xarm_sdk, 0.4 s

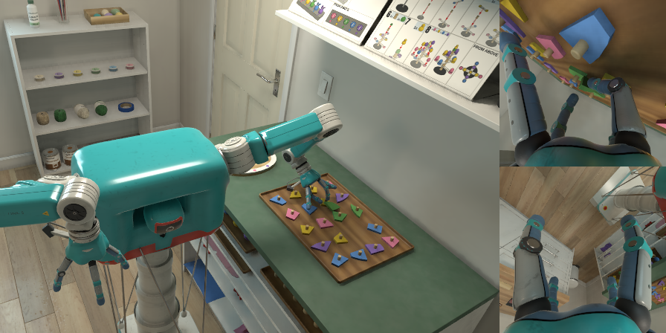R 341 -245 323, 0 0 -100, 0 100 0, 126, tips 0 -73 123, 72 0 123, 0 72 123, -72 0 123. L 74 659 49, 74 28 -61, -58 -21 -79, 24, tips 0 19 123, 95 0 110, 0 -19 123, -93 0 111. Base. Camera 1044 -319 1094, -69 44 -57, 48 87 9
right.set_servo_cartesian([340.7, -244.8, 323.0, 179.8, 0.0, -179.8])
right.set_gripper_position(850)
right.move_thumb(0.0, -72.6, 123.2)
right.move_index(72.4, 0.0, 123.3)
right.move_middle(0.0, 72.4, 123.3)
right.move_ring(-72.4, 0.0, 123.3)
left.set_servo_cartesian([74.3, 659.0, 49.0, -127.9, 0.3, -69.8])
left.set_gripper_position(161)
left.move_thumb(0.0, 18.7, 122.9)
left.move_index(94.6, 0.0, 110.0)
left.move_middle(0.0, -18.5, 123.3)
left.move_ring(-92.9, 0.0, 111.5)
base.move(0.0, 0.0, 0.0)

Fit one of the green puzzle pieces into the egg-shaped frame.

right.set_servo_cartesian([340.9, -244.8, 322.6, 179.8, -0.1, -179.8])
right.move_index(72.3, 0.0, 123.3)
right.move_middle(0.0, 72.3, 123.3)
right.move_ring(-72.3, 0.0, 123.3)
left.set_servo_cartesian([85.6, 663.9, 40.3, -128.0, 0.3, -69.7])
left.set_gripper_position(102)
left.move_thumb(0.0, 14.7, 122.9)
left.move_index(96.7, 0.0, 107.9)
left.move_middle(0.0, -13.5, 123.3)
left.move_ring(-96.7, 0.0, 107.6)
